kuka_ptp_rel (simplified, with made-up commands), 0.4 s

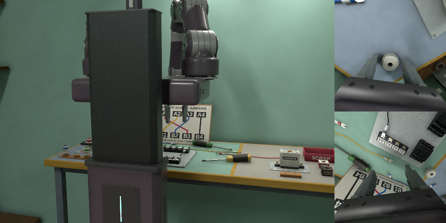R joints -28 34 38 90 1 18 -10, 386 -16 138, 0 0 -100, -61 80 0, 72. L joints 28 60 38 58 0 24 12, 443 395 26, 0 0 -100, -65 76 0, 63. Torso joints 836. Base. Camera -1109 -419 416, 95 28 -15, 28 -96 -1

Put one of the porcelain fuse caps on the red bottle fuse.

L: PTP_REL {A1 0.04, A2 0.09, A3 -0.15, A4 -0.10, A5 0.11, A6 0.33, A7 -0.15}
L: GRIP(30.8)
